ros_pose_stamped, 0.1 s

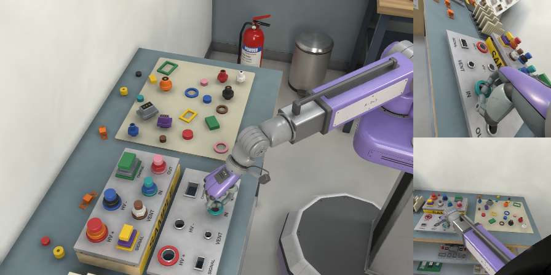R 457 512 45, -5 -6 -100, 66 74 -8, 0, tips 17 39 104, 19 55 103, 7 34 77, -8 30 70, -17 31 62. Base. Camera 230 1204 1086, 25 -64 -72, -93 -38 1
pose: {position: {x: 0.4570, y: 0.5118, z: 0.0452}, orientation: {x: -0.355, y: -0.934, z: 0.036, w: 0.013}}
gripper: {position: 0.0000}
thumb: {thumb_x: 0.0175, thumb_y: 0.0387, thumb_z: 0.1037}
index: {index_x: 0.0195, index_y: 0.0555, index_z: 0.1035}
middle: {middle_x: 0.0066, middle_y: 0.0336, middle_z: 0.0772}
ring: {ring_x: -0.0084, ring_y: 0.0298, ring_z: 0.0698}
little: {little_x: -0.0173, little_y: 0.0311, little_z: 0.0621}
base: {forward: 0.0000, left: 0.0000, turn_left: 0.000}

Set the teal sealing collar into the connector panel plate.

pose: {position: {x: 0.4562, y: 0.5127, z: 0.0442}, orientation: {x: -0.355, y: -0.934, z: 0.030, w: 0.019}}
gripper: {position: 0.0001}
thumb: {thumb_x: 0.0177, thumb_y: 0.0406, thumb_z: 0.1023}
index: {index_x: 0.0203, index_y: 0.0524, index_z: 0.1014}
middle: {middle_x: 0.0065, middle_y: 0.0336, middle_z: 0.0767}
ring: {ring_x: -0.0081, ring_y: 0.0297, ring_z: 0.0679}
little: {little_x: -0.0161, little_y: 0.0315, little_z: 0.0632}
base: {forward: -0.0001, left: 0.0000, turn_left: 0.000}
